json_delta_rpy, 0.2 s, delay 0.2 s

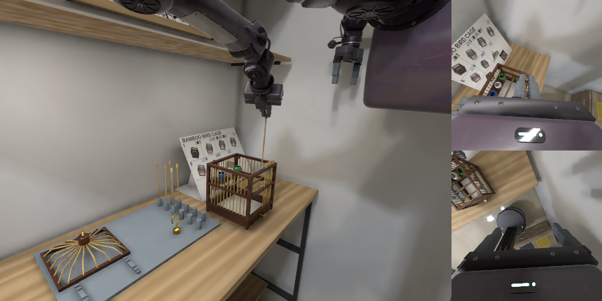R 439 -314 528, 0 0 -100, 0 -100 0, 110. L 477 36 410, 47 -59 -66, -78 -62 0, 7. Base. Camera -111 544 487, 83 -50 -27, -51 -86 4

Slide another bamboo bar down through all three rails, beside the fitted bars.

{"right": {"position": {"x": -0.1, "y": 0.3, "z": 0.1}}, "left": {"position": {"x": -0.1, "y": 0.5, "z": 0.1}, "grip": 0.04}}
